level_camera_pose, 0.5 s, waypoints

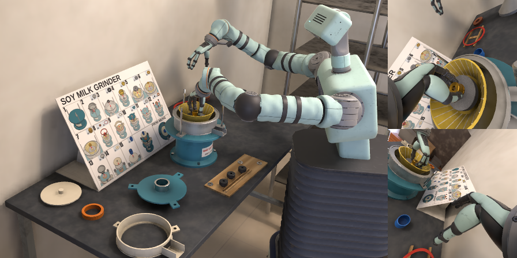R 55 696 1942, -14 99 -10, -78 -17 -60, 80, tips 13 -8 104, 18 84 106, 3 87 105. L 47 777 1641, 0 100 -1, 58 -1 -82, 19, tips 13 -23 104, 20 -54 105, 4 -55 105. Base. Camera 978, 2 46 89, 100 -5 0
R514674736486599490422483440080t500500500i500500500m500500500 L512694660500600499558499418019t500500500i500500500m500500500 B500500500

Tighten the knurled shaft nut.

Ri500502499 L512694661500600500461500408004t500485495i499509497m500508497
